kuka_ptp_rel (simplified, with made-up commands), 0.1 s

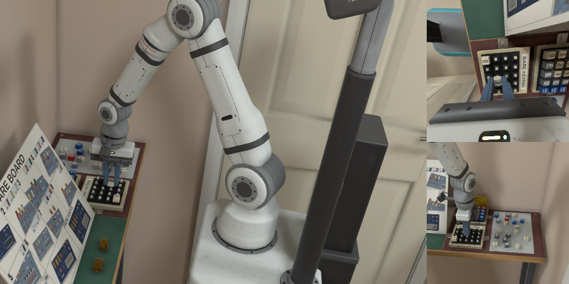R joints 23 27 126 0 26 -119, 443 -162 52, 0 0 -100, 99 11 0, 17. Torso joints 535. Base. Camera 119 1109 977, 4 -86 -51, -98 -12 13

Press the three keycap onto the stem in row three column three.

PTP_REL {A1 -0.03, A2 0.00, A3 0.00, A4 -0.02, A5 0.00, A6 0.05}
GRIP(0.0)
